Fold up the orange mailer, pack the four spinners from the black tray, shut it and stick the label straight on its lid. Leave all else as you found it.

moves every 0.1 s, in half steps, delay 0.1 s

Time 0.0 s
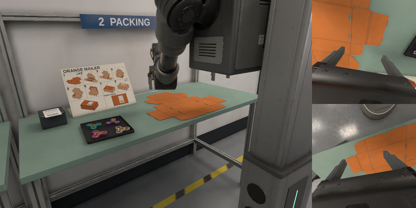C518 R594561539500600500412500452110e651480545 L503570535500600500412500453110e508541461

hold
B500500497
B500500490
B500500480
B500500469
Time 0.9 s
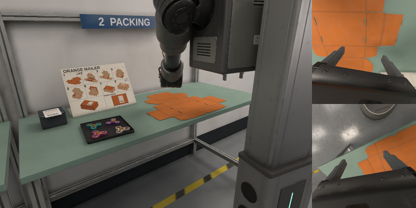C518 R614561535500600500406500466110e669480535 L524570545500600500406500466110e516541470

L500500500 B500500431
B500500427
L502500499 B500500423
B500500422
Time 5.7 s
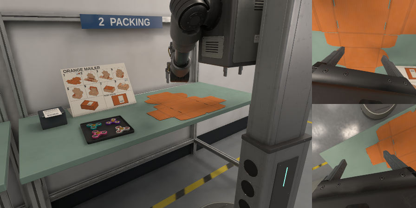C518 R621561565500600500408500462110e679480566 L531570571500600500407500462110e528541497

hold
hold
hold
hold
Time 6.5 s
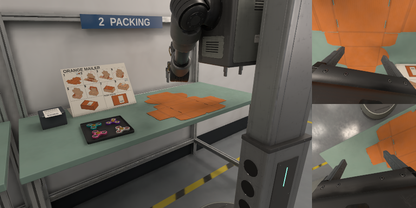C518 R622561565500600500407500462110e679480565 L531569572497600503406498465110e528541498

L484440546529538533500
L490424554533550543500
L500408559537560552500
L519400558540570560500
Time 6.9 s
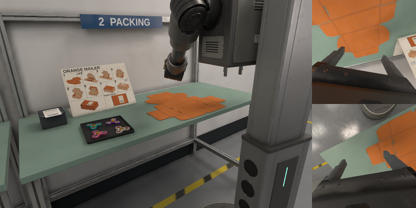C518 R621561565500600500407500462110e679480565 L528556582477593527403478492110e522539500

L541396554541580564500e450474513
L569398544540590567500e447468516
L597410526539596568500e440460516
L624434505536602565500e430452516
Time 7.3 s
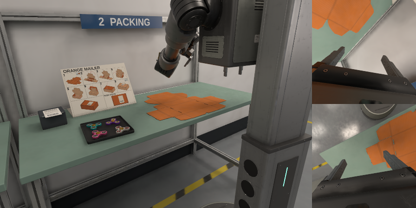C518 R622561565500600500407500462110e679480565 L539535592467565568431434530110e512533503

L643468477528608556500e427444515
L644508444515608546500e428436512
L627546412498604538500e432430512
L594580384483594534500e439434507
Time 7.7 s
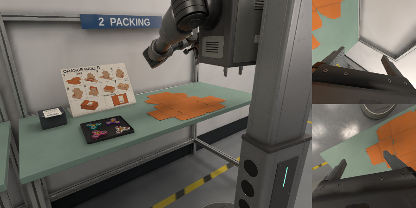C518 R622561565500600500407500462110e679480565 L566531585506545589491411545110e498521506

L559602362469586532500e442432505
L517616345459576532500e444430501
L475618334450566536500e451428500
L435614326446556541500e457428499
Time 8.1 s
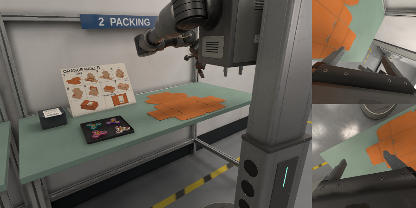C518 R622561565500600500407500462110e679480565 L575552557538567563540426554110e486508507

L401602327445544547500e467428502
L378582336448534547500e474434499
L369558355452526546500e480436500
L376534382459518542500e484448499
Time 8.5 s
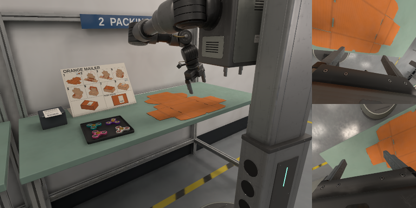C518 R621561565500600500407500462110e679480565 L555571523525594524574465557110e478495506

L397518411468512535500e491456501
L425506440477506526500e497470502
L457502464486502515500
L485500486
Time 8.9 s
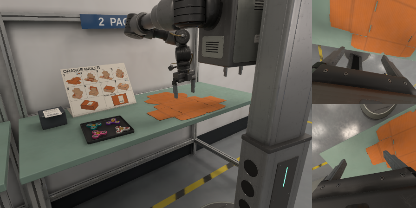C518 R621561565500600500407500462110e679480565 L535575507505600504583494555110e475486506

L499500498498500501500
hold
hold
hold
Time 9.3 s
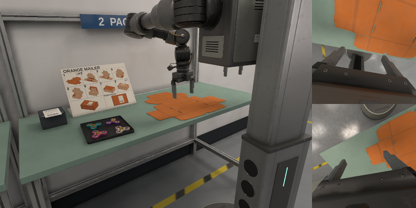C518 R621561565500600500407500462110e679480565 L534575506504600503583495555110e475485506

hold
R490506493500458500500e483470504
R481512487500418500500e465440510
R476514483500398500500e457434511 L499500498
R476512483500396500500e460464509
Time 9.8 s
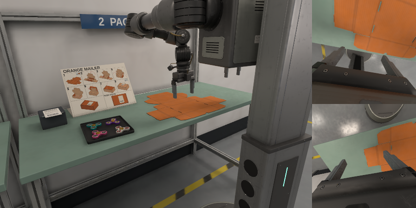C518 R620563564500600500421500439110e676474566 L535575506504600503583495555110e475486506

R477514482500394500500e471494508
R477516482501394502500e473506507
R478516483501394502500e473506507
R478518483500396500500e473510507
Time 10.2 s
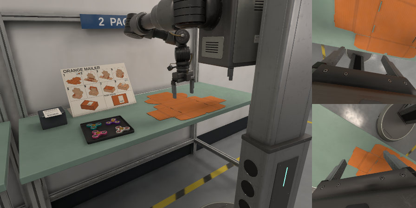C518 R615566560500600501483501401110e669470568 L534575506504600503583495555110e475486506

R477520482500396500500e470512506
R474522481501396502500e470512506
R474522481501394502500e475522506
R477526482501394502500e476530505
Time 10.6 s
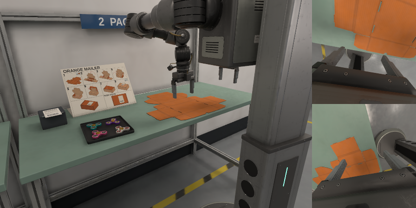C518 R610569557499600501554501416110e663472570 L534575506504600503583495555110e475485506

R478524483501396502500e473522504
R476524483501396502500e469514505 L501502502
R468538476500394503500e459526505 L500528500e508502504
R462550471500394503500e451538503 L500552500e513516505
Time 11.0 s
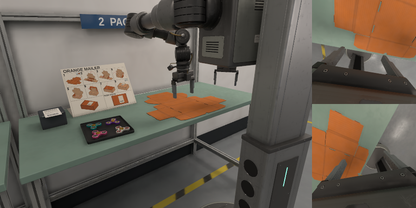C518 R605575553498600500597502474110e657477571 L535575506504600503583495555110e475486506

R454562467501394504500e444548501 L501564502
R454564467501400504500e440546499 L503562500498500501500
R468544476500436503500e462534498 L500540500
Re486516498
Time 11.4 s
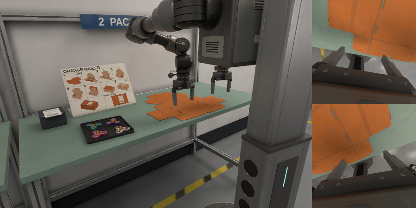C518 R597586547497600498589503546110e646485571 L535586506504600502583496555110e477492506

R499500498501496502500
L502500499
R502500499
hold
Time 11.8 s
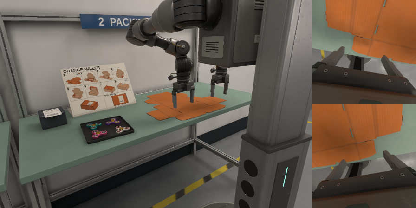C518 R595588546497600498583504555110e644487571 L535588506503600502583496555110e478493506

hold
hold
hold
hold
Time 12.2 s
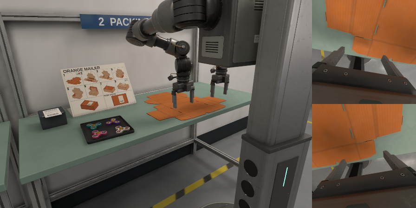C518 R595588546497600498583504555110e644487571 L535589506503600502583496555110e478494506

R499532498 L500532500
R496564498 L503564500
R497576495 L504576502
R496566498 L504566502502500499500
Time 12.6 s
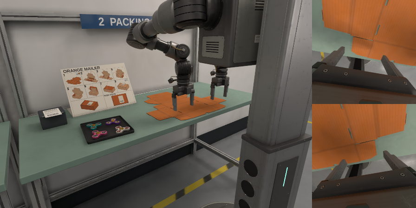C518 R595595545497600498583504555110e643492570 L535595506503600502583496555110e478499505

R498552497e493534493 L504552502
R497536495 L504536499
R491518494 L508518504
R488508494 L512508506
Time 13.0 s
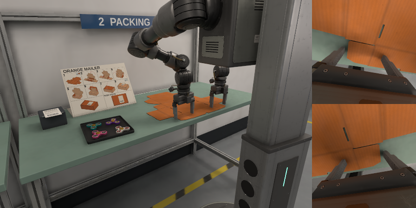C518 R594606545497600498583504555110e642500568 L536606507504600502583496555110e479508503

R486506490 L514506510
R483504490 L518502512
R488496494 L510496507
R492488496 L507488507
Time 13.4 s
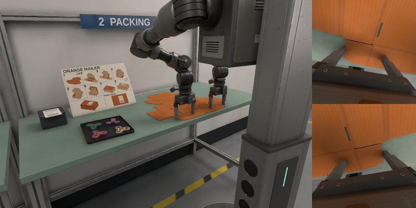C518 R593606544498600499583502555110e639501568 L537606507502600501583498555110e482508505

R491476494 L509476506
R490470493 L511468505
R489468491496500505500 L512468506
R486470488 L514468510504500495500
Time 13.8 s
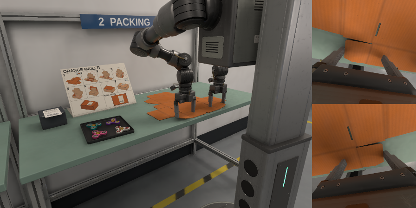C518 R592603544498600499583502555110e639499568 L538603508502600502583497555110e482506505

R482470488496500505500 L518470512
R479470488496500505500 L521470512504500495500
R478472486 L522472514
R482476488495500506500 L518476512504500492500e498480504
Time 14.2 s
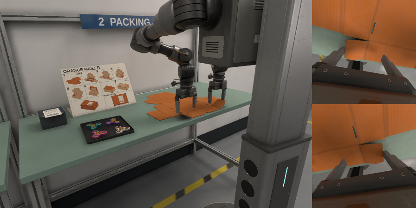C518 R591597543497600498584504555110e638495569 L539597509503600502583496555110e482502507

R505490504490498514500 L495490496510500486500
R530508521486500522500 L470508479512500479500
R536528523485500523500 L465528476514500478500
R526538516486500522500e592530488 L476538483514500478500
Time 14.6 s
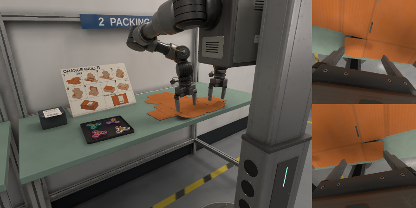C518 R592595543490599493583513555110e647494570 L538595508510599507583488555110e475501503

R512534506490500517500 L487534492513500483500
R501522502492500513500 L497522500509500489500
R488506494494500512500 L511506509507500490500
R481494487492500513500 L520494515508500487500
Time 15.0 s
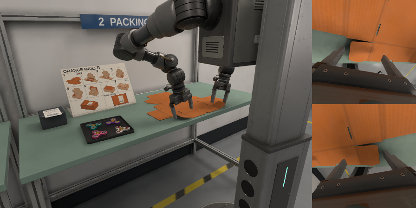C518 R595601545478596485580527553110e660500568 L535601506522597515581474553110e463509489

R477468485490500514500 L523468515510500486500
R477446485490500514480 L524448513510500483480
R474442481492500513500 L526442516510500486500
R470454479493500510460 L530454518507500490460
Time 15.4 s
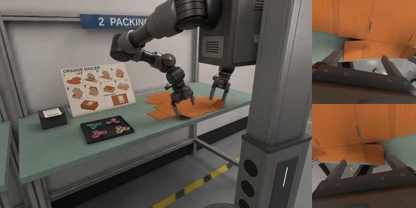C518 R591596543469593480577537551110e664499567 L539596509531593520578463551110e459509486

R470474479 L532472521
R469490480497500502463 L531490522500500497460
R472506481 L530506521499500498472
R472518481500500500480 L527518517500500500474e528514522
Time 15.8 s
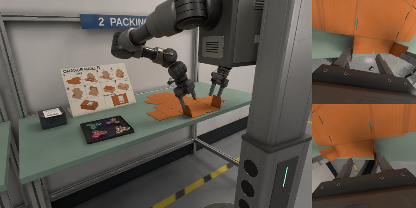C518 R585589539465591477576542550060e663497568 L545589513535591523576458550066e461507489

R476528483500500503500 L525528514502500499500e523524511
R478534483498500504496 L521534512502500496496e513530498
R482538488498500504500 L518538512504500495500e509534491
R482538488498500504500 L518538512504500495500e509536489
